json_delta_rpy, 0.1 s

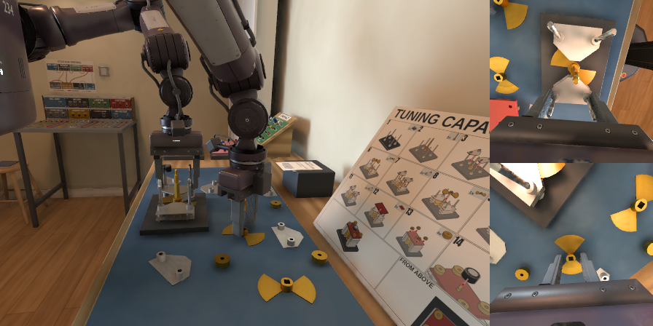R 523 -117 883, 0 0 -100, 78 63 0, 32. L 409 44 917, 0 0 -100, -99 11 0, 69. Base. Camera 380 -562 1148, 29 91 -29, 96 -29 4

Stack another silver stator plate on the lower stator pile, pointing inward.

{"right": {"position": {"x": -0.2, "y": -0.1, "z": -1.9}, "rotation": {"roll": -0.2, "pitch": 0.0, "yaw": 0.0}}, "left": {"position": {"x": -0.5, "y": -0.1, "z": -1.9}, "grip": 0.59}}
